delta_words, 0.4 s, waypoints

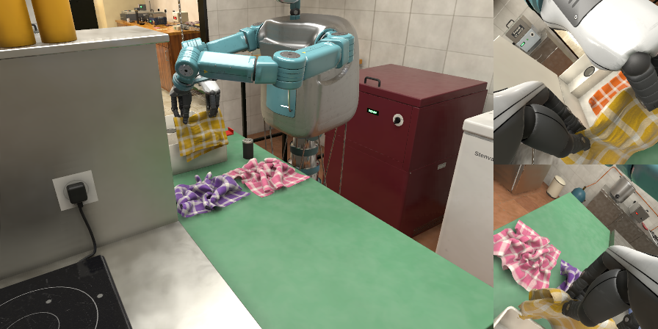R -127 397 1229, 0 100 0, 45 1 -89, 0, tips 12 35 124, 19 50 125, 5 50 126. L -217 396 1175, 1 100 0, 59 0 -81, 0, tips 13 -36 125, 18 -51 126, 3 -51 125. Base. Camera 601, -1 44 90, 100 3 0

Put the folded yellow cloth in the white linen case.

R left 52 down 117 away 88 tipaway 0 close 1t505521492i501487494m500493496 L left 53 down 118 away 88 ccw 5t504476491i502516493m501507496 B500500500
